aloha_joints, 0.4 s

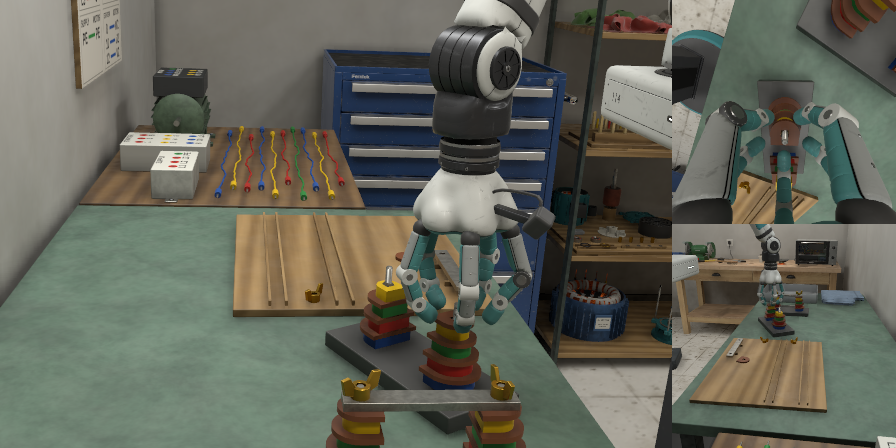R joints -36 38 109 3 33 58, 461 297 112, -2 1 -100, 91 -42 -3, 49, tips 0 -32 146, 31 -10 147, 19 26 146, -19 26 147, -31 -10 147. Torso joints 763. Base. Camera 671 1071 451, -9 -95 -31, -100 9 4
[-0.623, 0.662, 1.910, 0.047, 0.578, 1.017, 0.31, 0.000, -0.032, 0.146, 0.031, -0.010, 0.147, 0.019, 0.026, 0.146, -0.019, 0.026, 0.147, -0.031, -0.010, 0.147, 0.763, 0.000, 0.000, 0.000]

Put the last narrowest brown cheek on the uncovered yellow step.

[-0.621, 0.619, 1.919, 0.044, 0.611, 1.017, 0.30, 0.000, -0.032, 0.146, 0.029, -0.009, 0.147, 0.018, 0.025, 0.146, -0.018, 0.024, 0.147, -0.029, -0.009, 0.147, 0.763, 0.000, 0.000, 0.000]
